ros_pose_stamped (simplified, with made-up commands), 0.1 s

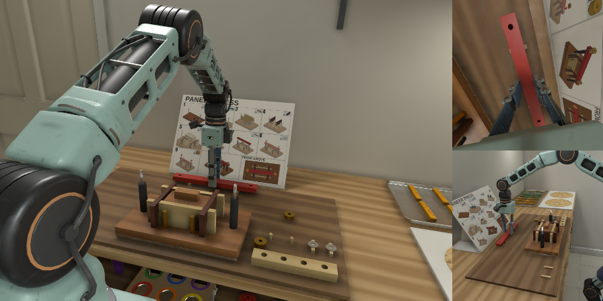R 665 -7 46, 0 0 -100, 100 0 0, 29. Base. Camera -159 -254 466, 91 23 -35, 26 -97 3
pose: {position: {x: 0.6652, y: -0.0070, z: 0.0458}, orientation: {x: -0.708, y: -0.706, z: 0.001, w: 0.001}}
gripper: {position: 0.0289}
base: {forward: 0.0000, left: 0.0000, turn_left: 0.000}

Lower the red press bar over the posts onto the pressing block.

pose: {position: {x: 0.6638, y: -0.0069, z: 0.0518}, orientation: {x: -0.708, y: -0.706, z: 0.000, w: 0.001}}
gripper: {position: 0.0001}
base: {forward: 0.0000, left: 0.0002, turn_left: 0.000}
